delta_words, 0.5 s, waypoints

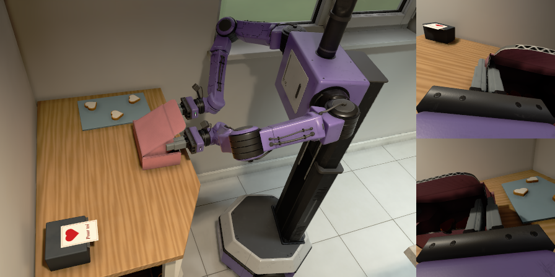R -76 868 1061, -94 6 -35, -34 3 94, 11. L -52 867 869, -93 4 -37, -37 -3 93, 6. Base. Camera 971, 7 68 73, 99 -11 0

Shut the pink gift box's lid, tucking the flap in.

R right 80 up 80 near 40 tipaway 3 ccw 8 tipright 10 close 8 L down 1 tipaway 0 close 2 B500500500
